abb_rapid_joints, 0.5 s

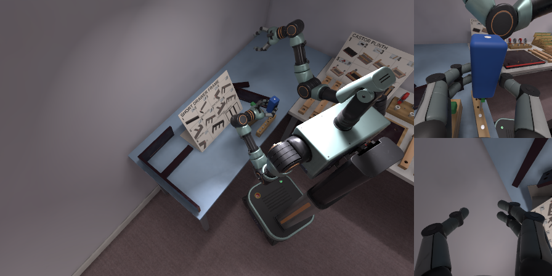R joints 58 -5 85 17 -94 -161, 737 -119 375, 69 37 -62, -72 28 -64, 51, tips 0 -34 145, 12 34 147, -12 33 147. L joints 2 -5 125 74 -98 37, 398 -4 228, 5 -97 -22, -100 -6 2, 35, tips 0 28 146, 12 -24 145, -12 -24 145. Torso joints 736. Base. Camera -111 643 1253, 44 -20 -87, -49 -87 -4
T_ROB_R: MoveAbsJ [57.7,-4.8,84.8,17.1,-93.9,-160.7], vmax, fine, tool0;
T_ROB_R: g_MoveTo 51.1;
T_ROB_R: Set_thumb [0.0,-34.5,145.4];
T_ROB_R: Set_index [11.5,34.0,147.2];
T_ROB_R: Set_middle [-11.5,33.4,147.0];
T_ROB_L: MoveAbsJ [2.1,-4.8,124.7,73.9,-97.8,36.9], vmax, fine, tool0;
T_ROB_L: g_MoveTo 35.2;
T_ROB_L: Set_thumb [0.0,28.1,145.7];
T_ROB_L: Set_index [11.5,-24.3,145.1];
T_ROB_L: Set_middle [-11.5,-24.1,145.1];
Set_torso [735.8];
Set_base [0.0,0.0,0.0];

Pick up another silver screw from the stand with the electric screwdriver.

T_ROB_R: MoveAbsJ [57.7,-4.8,84.9,17.0,-93.9,-160.7], vmax, fine, tool0;
T_ROB_R: g_MoveTo 51.4;
T_ROB_R: Set_thumb [0.0,-34.8,145.4];
T_ROB_R: Set_index [11.5,33.7,147.1];
T_ROB_R: Set_middle [-11.5,33.7,147.0];
T_ROB_L: MoveAbsJ [1.0,-3.4,125.5,74.2,-96.4,36.7], vmax, fine, tool0;
T_ROB_L: g_MoveTo 20.1;
T_ROB_L: Set_thumb [0.0,-11.1,128.0];
T_ROB_L: Set_index [11.5,8.8,129.7];
T_ROB_L: Set_middle [-11.5,10.0,128.6];
Set_base [0.1,0.0,0.0];
